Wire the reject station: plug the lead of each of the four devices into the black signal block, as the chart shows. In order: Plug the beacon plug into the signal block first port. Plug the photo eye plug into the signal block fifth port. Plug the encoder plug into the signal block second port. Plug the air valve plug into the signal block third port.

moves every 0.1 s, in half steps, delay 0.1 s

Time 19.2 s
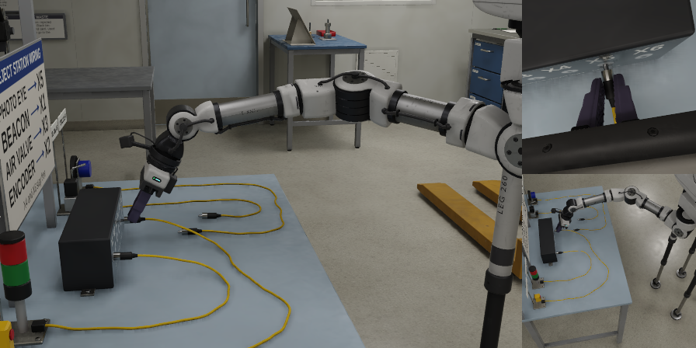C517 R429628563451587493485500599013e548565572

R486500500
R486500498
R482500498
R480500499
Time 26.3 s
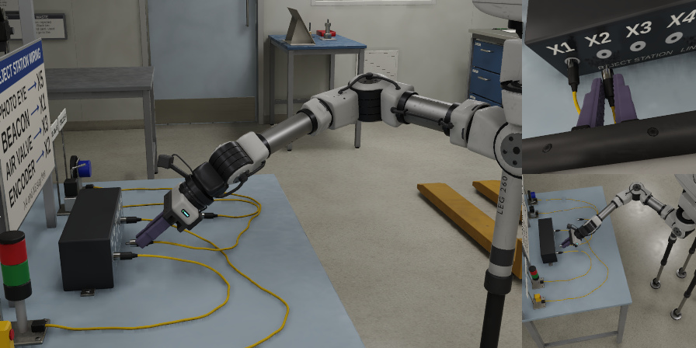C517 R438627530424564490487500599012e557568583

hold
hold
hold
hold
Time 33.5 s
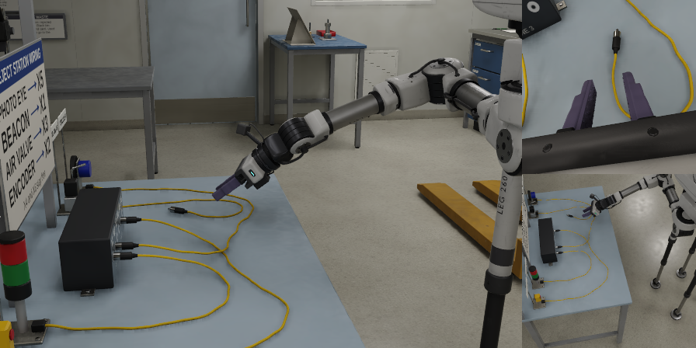C517 R473626596422562511514500599033e603563607

R467512508500510502500
R450520515500520500500
R438524520500526502500e434546487
R436528521500526502500e429544481
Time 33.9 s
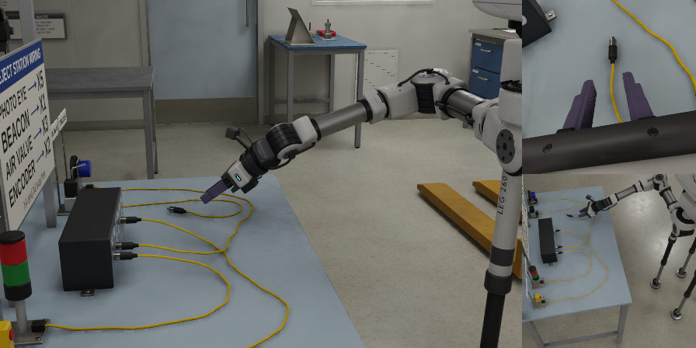C517 R462630599424561521526500596033e593571605

R440532522500520502500
R450530519500512502500
R462526515
R473520510
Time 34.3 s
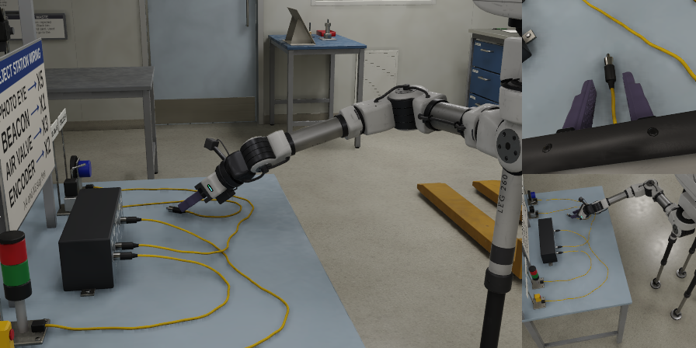C517 R451636603426561528536501593033e582578601

R483514506
R492506503
R498502502
R500500502
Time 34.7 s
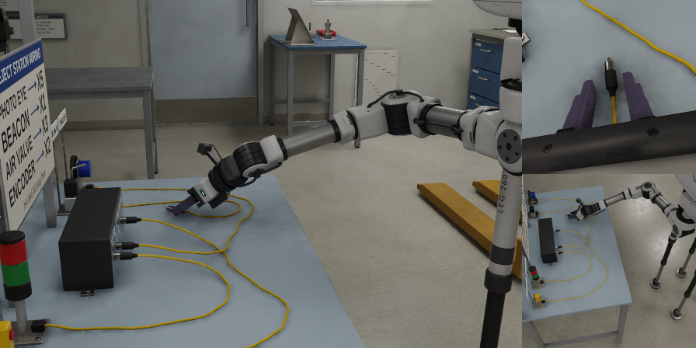C517 R449638604426560528536500593033e579579600

hold
hold
hold
hold
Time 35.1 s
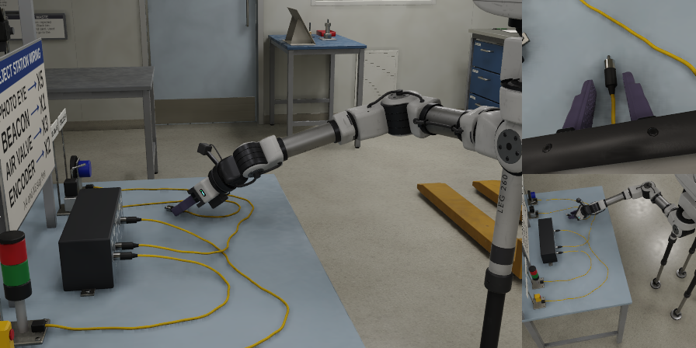C517 R449638604426560528536500593033e579579600

hold
hold
hold
hold
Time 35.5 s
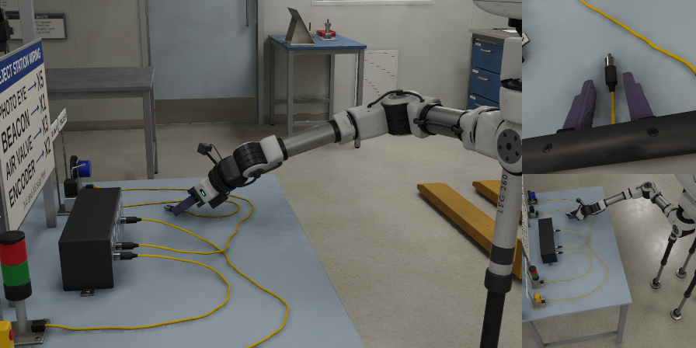C517 R449638604425560528536500593033e579579600

hold
hold
hold
hold
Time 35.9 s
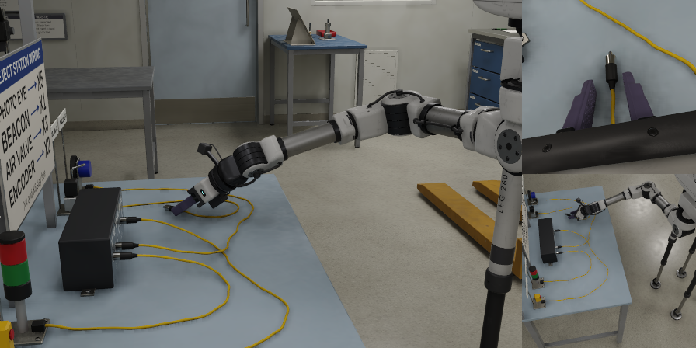C517 R449638604426560528536500593033e579579600

R489500510500506500500
R476500517500512500500
R474500516500512500500
R480500513502510500500
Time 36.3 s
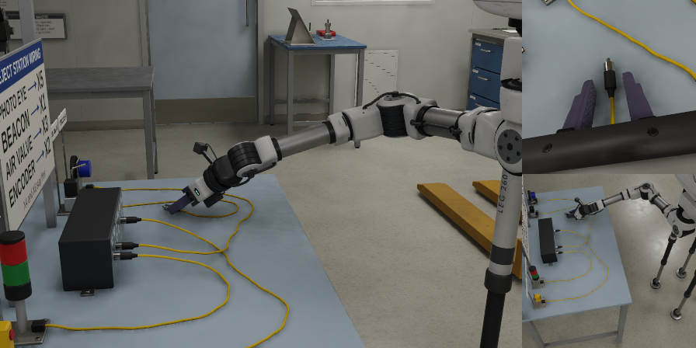C517 R446638606427560532541501591033e577580598

R489500508
R496500503500502500500
hold
hold
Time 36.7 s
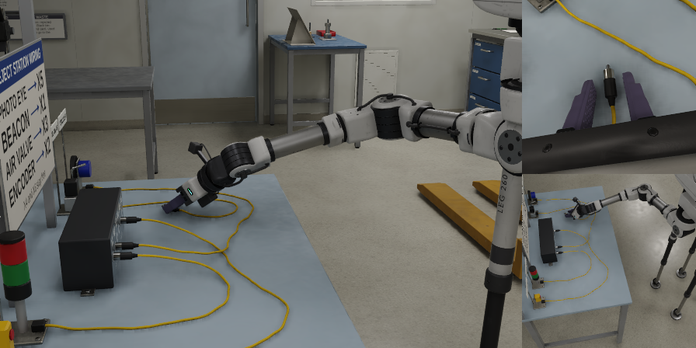C517 R444638608428560535544500590033e573581596

hold
R500500500500500500466
hold
hold
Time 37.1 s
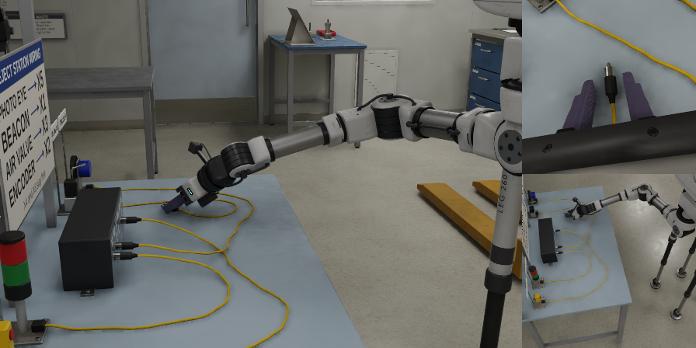C517 R444638608428560535544500590033e573581596

hold
hold
hold
hold
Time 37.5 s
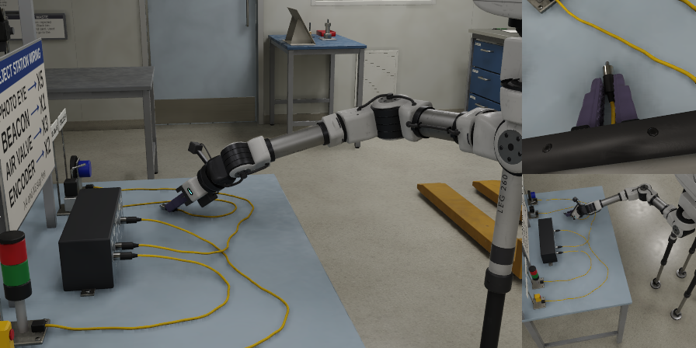C517 R444638608428560535544500590013e573581596

hold
R500494500
R496480499
R490462489500498500500e494470499
R489446465500494500500
R490442437500486500500
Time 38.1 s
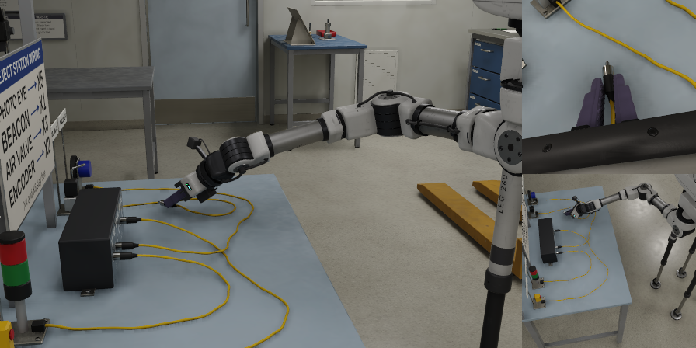C517 R443634607428560535544500590013e573578596

R494458410500476500500
R500480395500468500500
R504492393500466500500e504482501
R504496395500464498500
